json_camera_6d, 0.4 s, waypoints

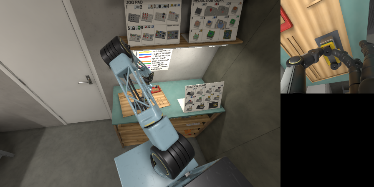R 65 20 1157, 0 66 75, -15 74 -66, 21, tips 0 -22 175, 30 94 176, 0 21 177, -30 95 176. Camera 1916, 0 -66 -75
{"arm": {"position": [0.065, 0.020, 1.157], "rotation": [0.989, 0.107, -0.100, -0.146, 0.741, -0.656], "gripper": 0.021, "thumb": [0.000, -0.022, 0.175], "index": [0.030, 0.094, 0.176], "middle": [0.000, 0.021, 0.177], "ring": [-0.030, 0.095, 0.176]}}

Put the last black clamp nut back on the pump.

{"arm": {"position": [0.065, 0.020, 1.155], "rotation": [0.999, 0.026, -0.030, -0.039, 0.748, -0.662], "gripper": 0.024, "thumb": [0.000, -0.025, 0.176], "index": [0.030, 0.094, 0.176], "middle": [0.000, 0.024, 0.178], "ring": [-0.030, 0.094, 0.176]}}
